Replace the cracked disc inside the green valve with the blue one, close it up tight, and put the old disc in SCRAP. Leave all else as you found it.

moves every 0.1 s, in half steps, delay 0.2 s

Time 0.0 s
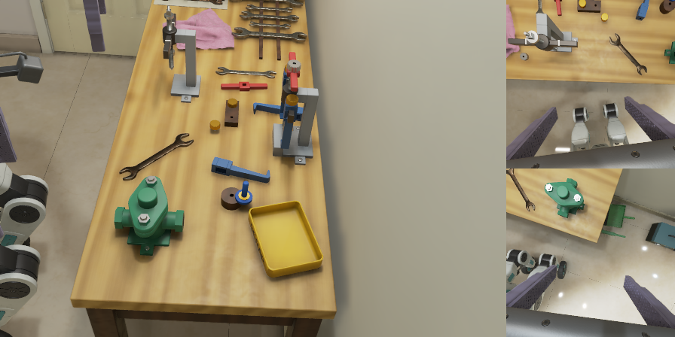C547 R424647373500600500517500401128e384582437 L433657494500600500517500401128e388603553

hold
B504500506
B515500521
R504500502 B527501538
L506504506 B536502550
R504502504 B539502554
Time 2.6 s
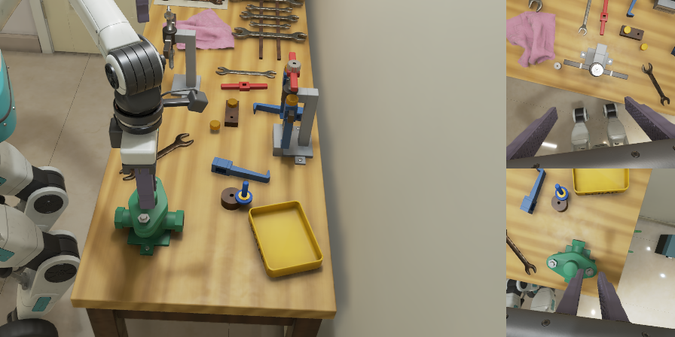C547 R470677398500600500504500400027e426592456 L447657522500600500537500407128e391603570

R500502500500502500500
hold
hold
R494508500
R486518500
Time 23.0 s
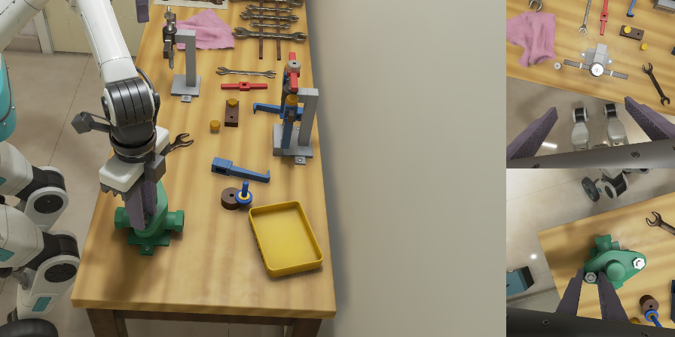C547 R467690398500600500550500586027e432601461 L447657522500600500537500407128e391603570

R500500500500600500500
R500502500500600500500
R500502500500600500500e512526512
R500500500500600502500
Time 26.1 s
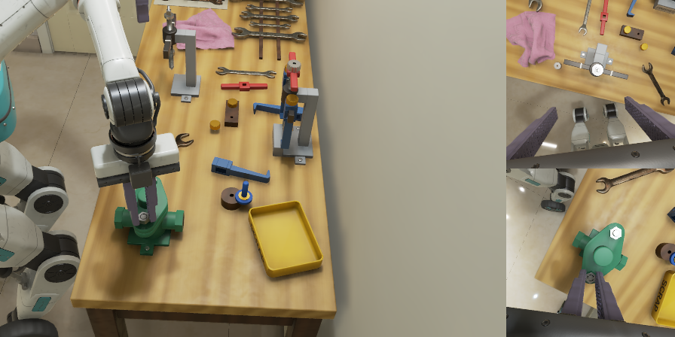C547 R467690398500600500585500552018e434606464 L447657522500600500537500407128e391603570

R500500500500392500500e482464478
R500500500500394500500
R500500500500394500500
R500500500500392500500
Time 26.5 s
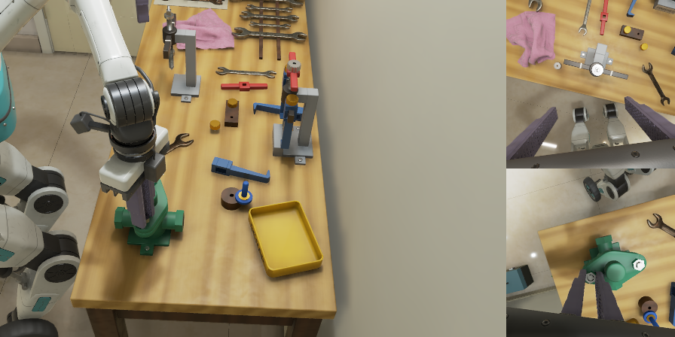C547 R466690398500600500521500598018e431599460 L447657522500600500537500407128e391603570

R500500500500392500500e478462466
R500500500500394500500
R500498500500394500500
R500498500500394500500
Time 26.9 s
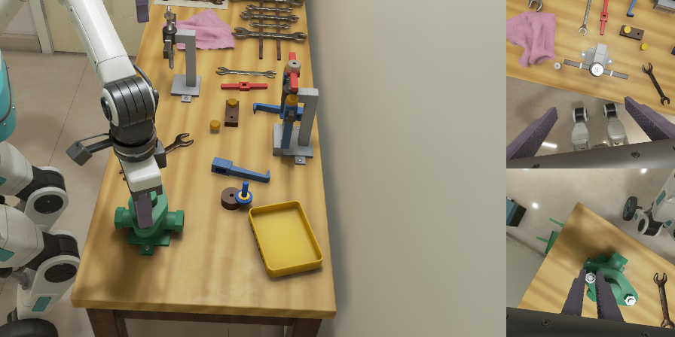C547 R466690398500600500451500587018e427593455 L447657522500600500537500407128e391603570

R500496500500400500500
R500496500500438500500
R502498500500478500500
hold
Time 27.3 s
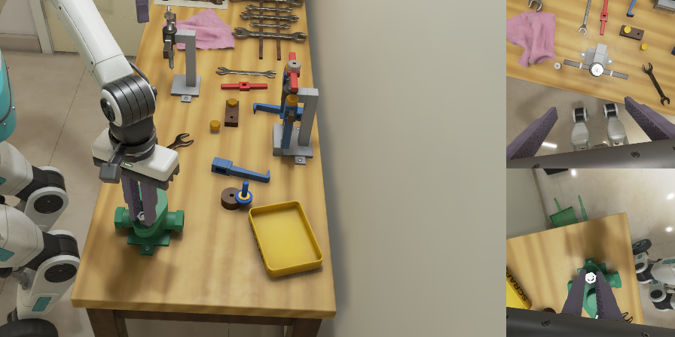C547 R466689398500600500404500529018e421585446 L447657522500600500537500407128e391603570

hold
R498488500500514500500
R498476500500526500500
R486476492500532500500
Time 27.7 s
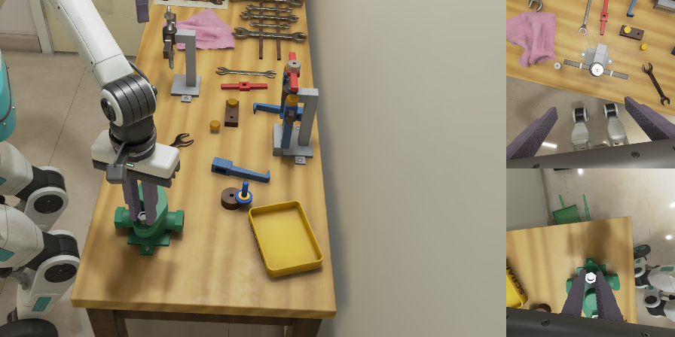C547 R467688398500600500405500531018e421585447 L447657522500600500537500407128e391603570

R470482482500536500500
R456502474500538500500
R448524470500538500500
R452552472500538502500
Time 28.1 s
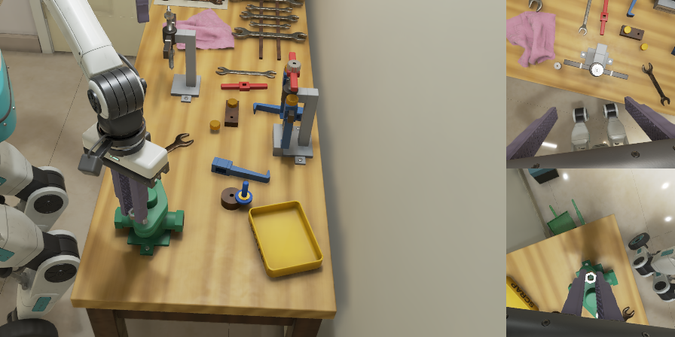C547 R461685395500600500416500555018e419585449 L447657522500600500537500407128e391603570

R462572478500538502500
R476582486500540500500
R488582494500540498500
R494568498498538500500
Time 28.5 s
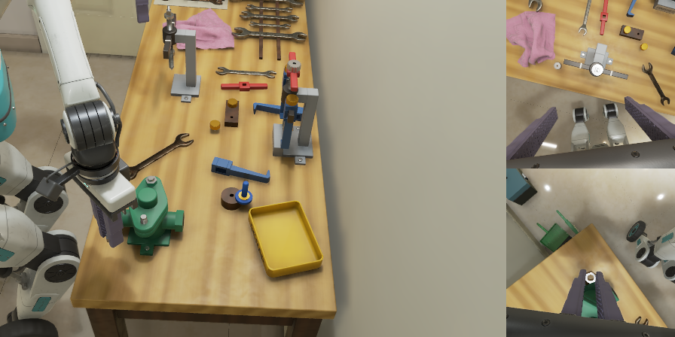C547 R452700390500600500436500577018e426588445 L447657522500600500537500407128e391603570

R498552498498536500500
R500534500500532500500
R500520502500528500511
R500508500500516500500
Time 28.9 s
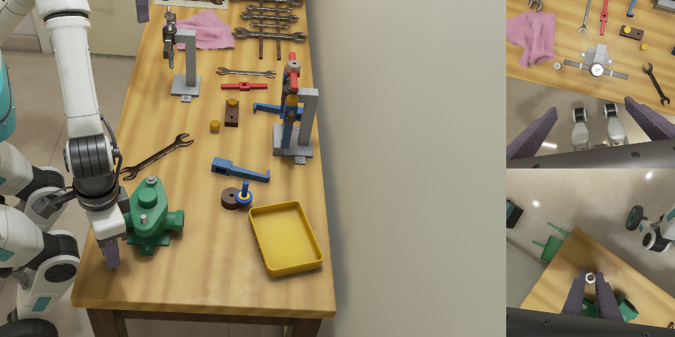C547 R451712390500600500460500592018e433594442 L447657522500600500537500407128e391603570

hold
hold
hold
hold
